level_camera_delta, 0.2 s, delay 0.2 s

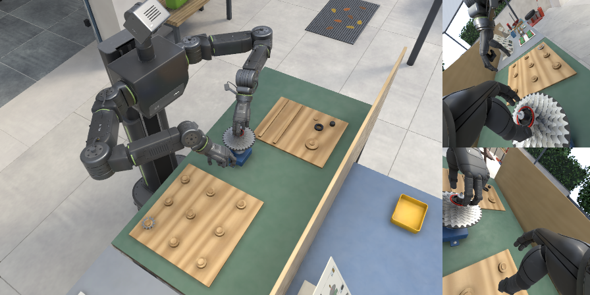R -46 1048 769, 0 100 0, 100 0 -3, 64, tips 12 1 104, 20 77 105, 5 77 105, -8 34 55, -18 33 50. L 22 1075 958, 0 100 -3, 23 3 97, 49, tips 13 -9 105, 20 -70 106, 5 -70 105, -9 -34 55, -18 -33 50. Base. Camera 1259, -3 78 63, 100 4 0

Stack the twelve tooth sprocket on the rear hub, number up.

R494504497500502500497t500503500i500499500m500500500r500500500l500500500 L499492500500500500501t500500500i500499500m500500500r500500500l500500500
